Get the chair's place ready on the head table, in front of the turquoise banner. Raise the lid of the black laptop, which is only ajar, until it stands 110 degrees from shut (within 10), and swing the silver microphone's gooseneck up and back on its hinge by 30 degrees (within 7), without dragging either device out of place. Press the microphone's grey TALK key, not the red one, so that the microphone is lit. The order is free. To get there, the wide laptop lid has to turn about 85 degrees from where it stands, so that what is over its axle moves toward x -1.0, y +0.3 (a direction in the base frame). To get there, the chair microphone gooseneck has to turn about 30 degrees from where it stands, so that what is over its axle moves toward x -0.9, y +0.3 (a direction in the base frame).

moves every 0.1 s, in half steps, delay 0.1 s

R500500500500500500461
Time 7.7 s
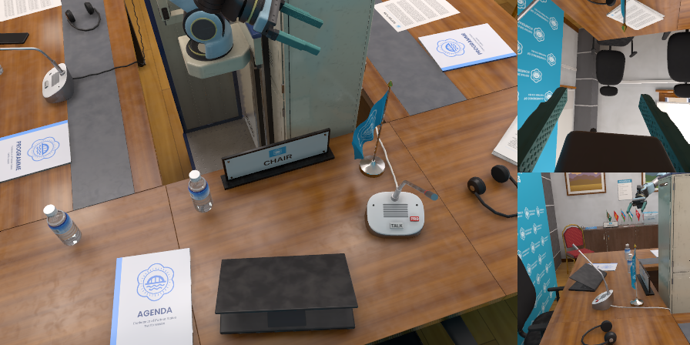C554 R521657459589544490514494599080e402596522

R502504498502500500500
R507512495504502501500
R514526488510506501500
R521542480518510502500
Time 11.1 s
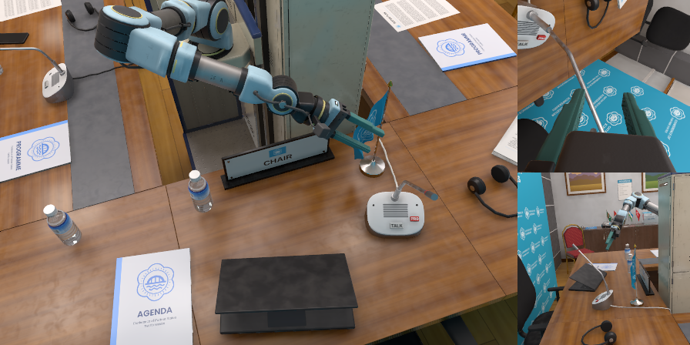C554 R553705420584552487553417514041e417639448

R518542470553528497500e505598458
R517546476555526499500e509598463
R514552484557524499500e512598469
R515554492556522501500e511600475
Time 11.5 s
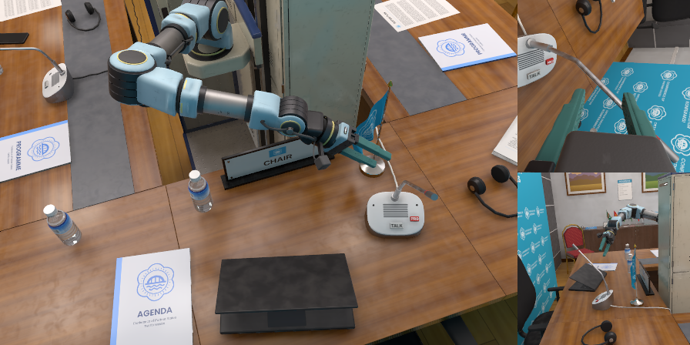C554 R558715414583555492551419469041e418660439

R513556496556520503500e517598480
R512556504554518503500e516596486
R509556509552516503500e517590490
R506552513548512504500e517584496
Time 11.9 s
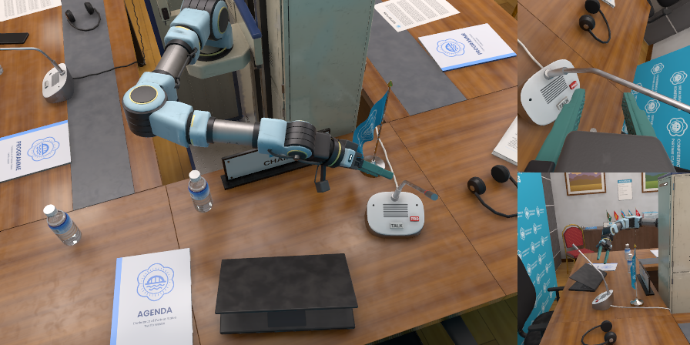C554 R560728414582558503545441433041e421681435

R506546515544510506500e514574500
R506542517540508505500e514562502
R506536517534508504500e512554504
R504528515526506503500e512544504
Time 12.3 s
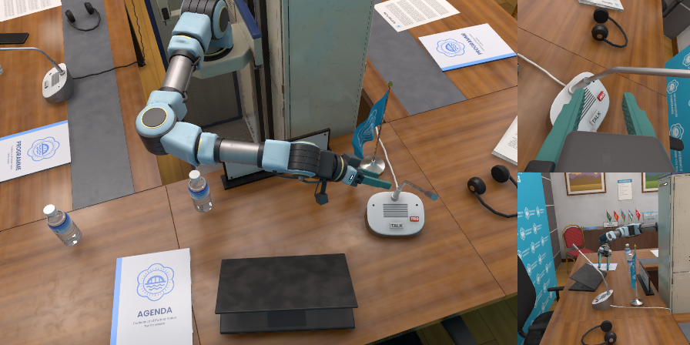C554 R562738417580557516540467415041e424698434

R502522512520502503500e510532503
R501512508512502502500e504518502
R499504504506502501500
R500500502502500500500
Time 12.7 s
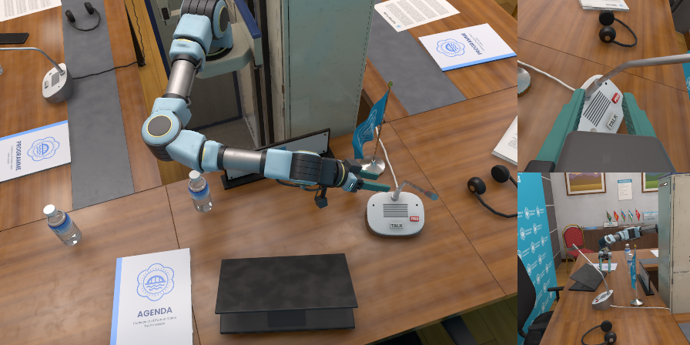C554 R562742420580556521539479410041e426705435

hold
hold
R500498502
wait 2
R500498502
hold
R500496502
hold
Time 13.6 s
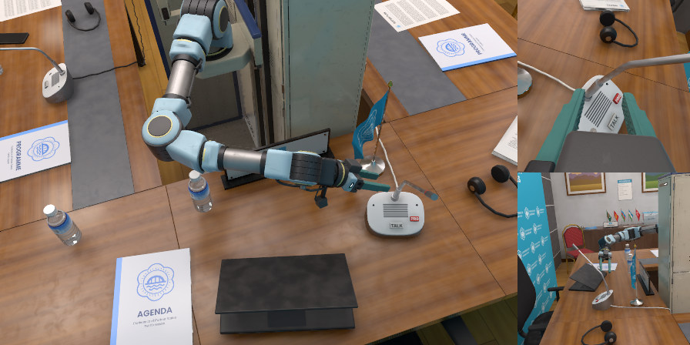C554 R562742420580556522539480410041e426705435

R500498502
hold
R506504503
R513510506
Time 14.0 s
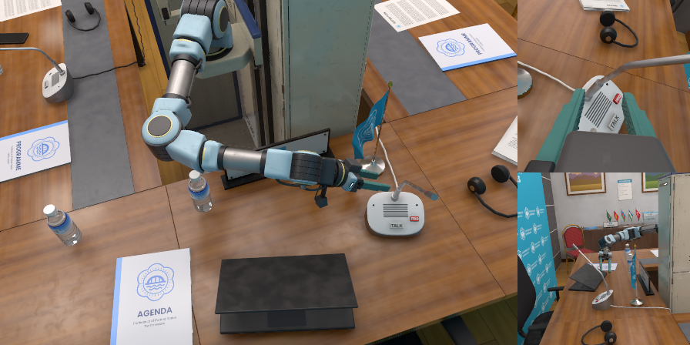C554 R563742420580556522539480410041e426705435

R527522510500498500500
R537530511500498498500
R545536512500498498500
R545538514500498498500e544530502
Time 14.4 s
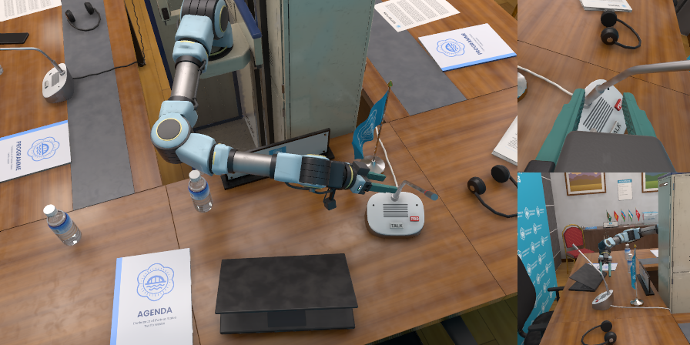C554 R569747422580556523540480411041e431707435

R547538514500498500500e544530504
R545534514498498500500
R535526511492494497500
R523518507485488494500
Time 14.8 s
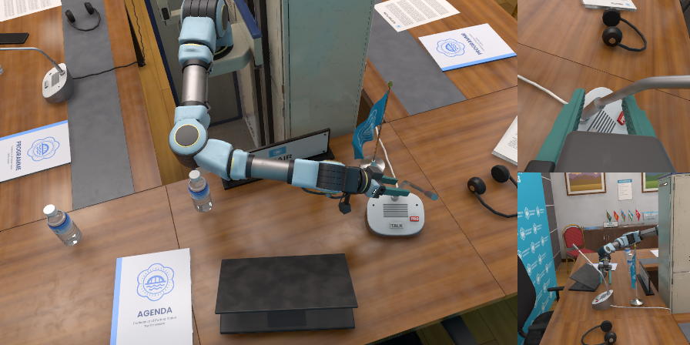C554 R579755425580555524542478412041e441713435

R518508504479484493500
R512504502475484493500
R508504501474486495500
R504504499476492497500
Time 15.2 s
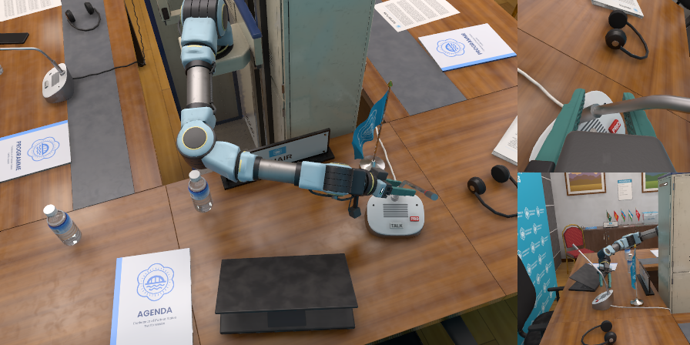C554 R582758425580555524550463422041e445716435

R500506498476496499500e496492498
R499508496474498499500
R500508500472500500500
R500510502470502500500
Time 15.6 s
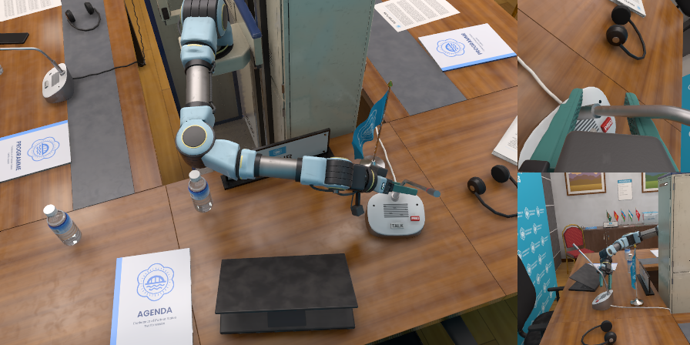C554 R583758425580558518552450430046e445714435

R500512502469500502500
R500512502467500502500e499462492
R500510500466502502505e499468494
R500512500464502501500e503472494
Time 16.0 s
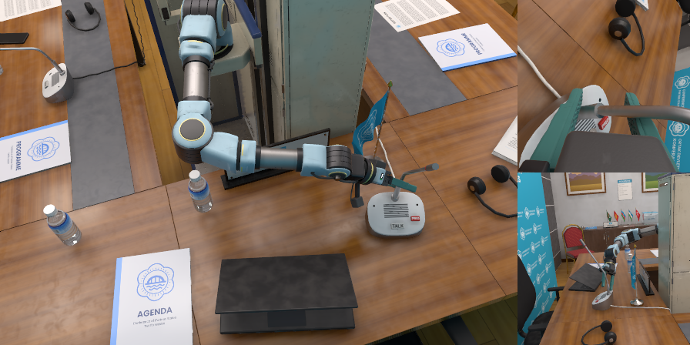C554 R582760428579561507552439440046e444707433

R498512498466500502500e500488498
R498512498466500502500
R499512496466500502500
R499510494467502502500
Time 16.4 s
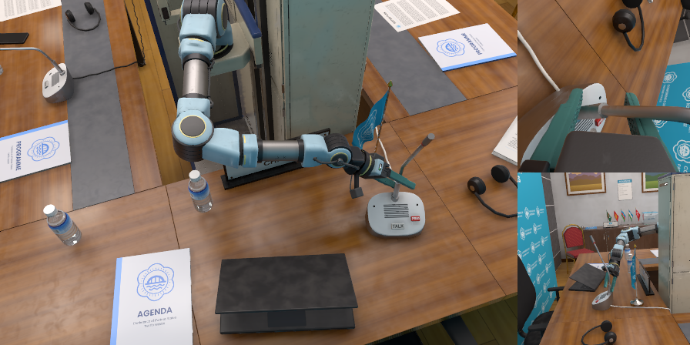C554 R582761429579562495553429453046e444704433

R499508492474502501500
R499506490480502499500
R499504490490502499500
R499502492500502500500
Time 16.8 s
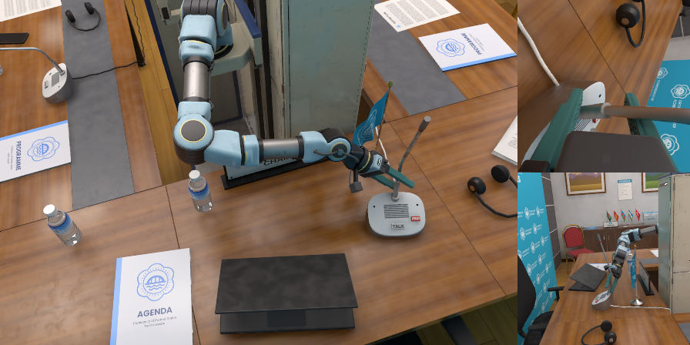C554 R582762430578561488553424462046e443708434

R499500494510506499500
R498498498520508499500
R496494499529514496500
R492492501531518496500e487520504
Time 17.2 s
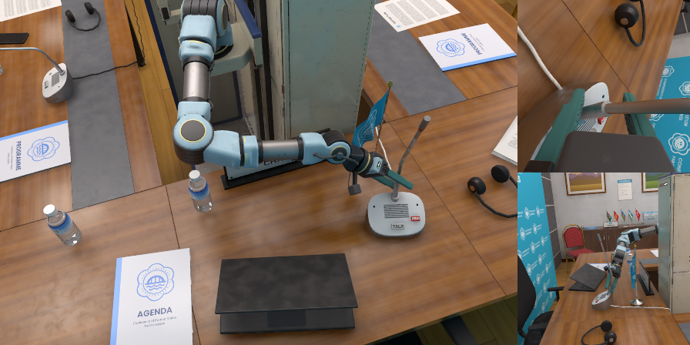C554 R582762430578562492551429451042e443708434

R488492500531522496500e483530508
R484490500531522498500e481528508
R472482500528522502500
R460474497524520505460
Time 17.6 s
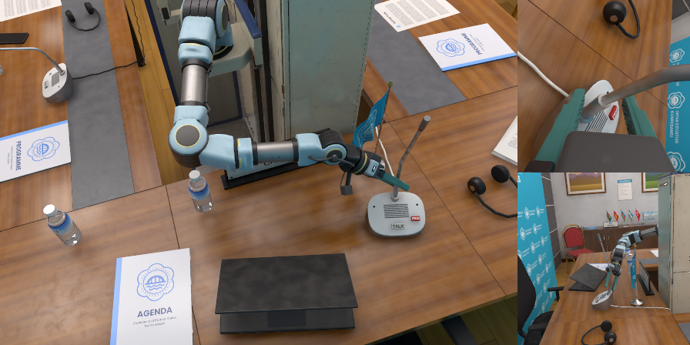C554 R579761430578562494540442429041e440713435

R460476483519520509500
R468488468518522516500
R484502456520524521500e519474492
R496514451519524523500
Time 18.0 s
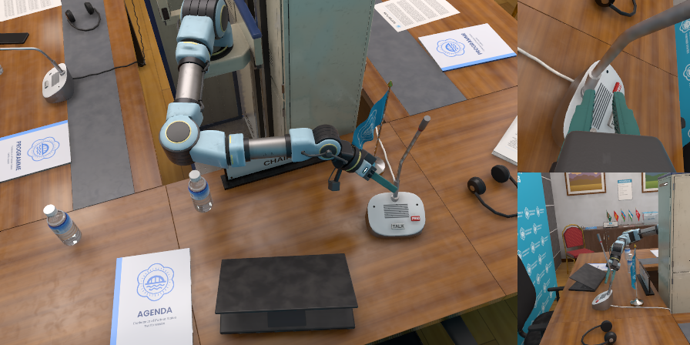C554 R572757425571570491531457415015e436709434

R503522448519524523500
R505522448520524521500
R505524448520524521500
R508528453519524523500e562490502
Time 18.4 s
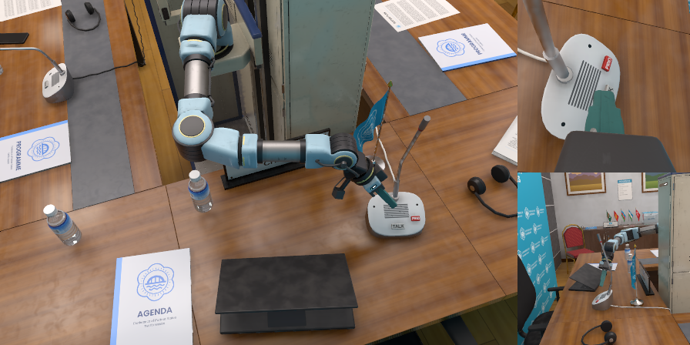C554 R572762413557581491521475405000e445704433

R515534460520522521500e574500506
R520540470518520518500e573504509
R518534482512516514500e559504510
R515524494507510509500
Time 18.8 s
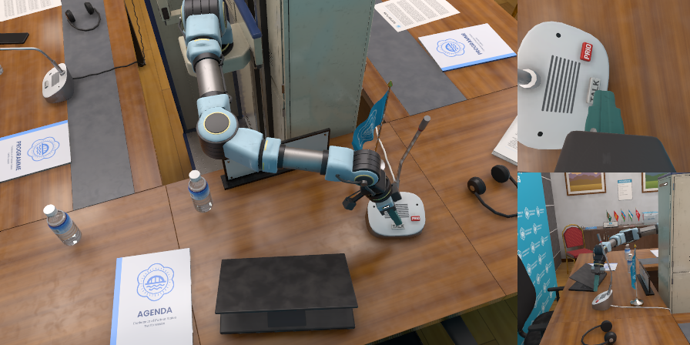C554 R575770405543590495508490401000e460703434

R508514497501506504500
R502504500500502502500
hold
hold
hold
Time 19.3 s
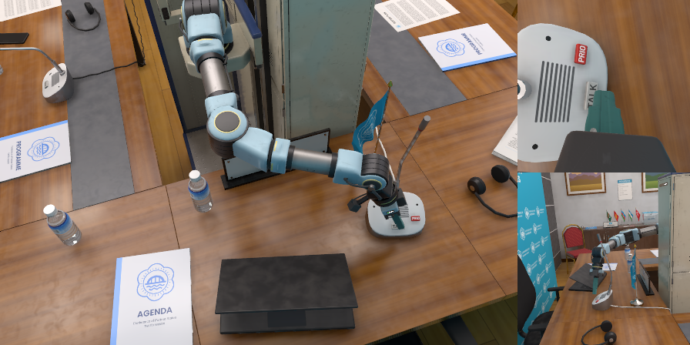C554 R577773405540591495505493400000e466704435

R500502500
R500506502
R499508504500498500500
R501506504
R501506504498498500500
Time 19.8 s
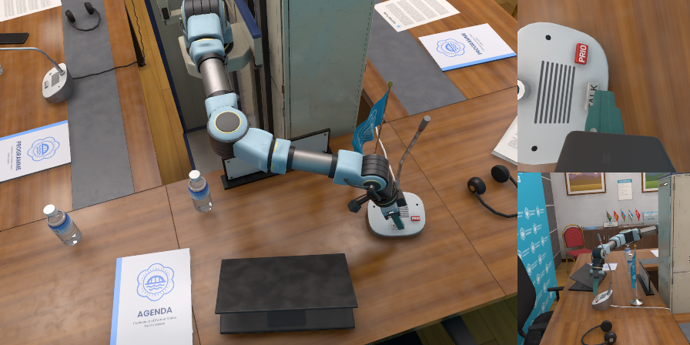C554 R577774405540591495505492400000e466704435

R501508504498498500500
R499508504500498500500
R499508504
R500506502
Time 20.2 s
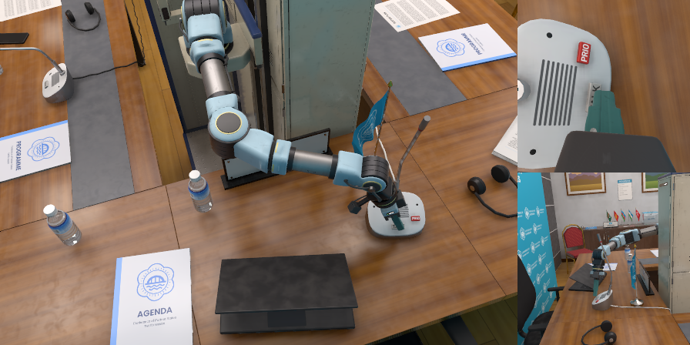C554 R577776406540591495507492401000e466705435

R500506502
R500506502
R500508502
R500510502
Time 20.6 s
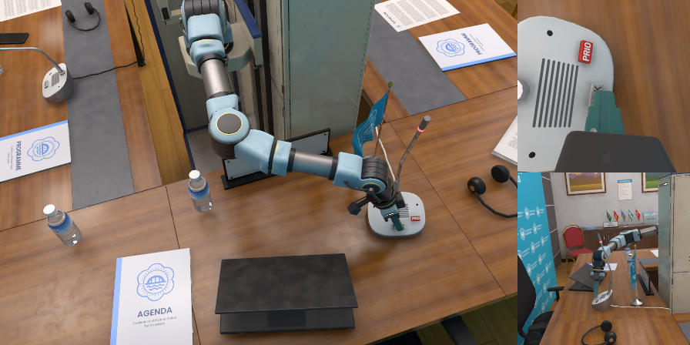C554 R577777406540591496507492401000e466706435

R500510502
R500514500
R500516500e501516504
R500498500e500498500
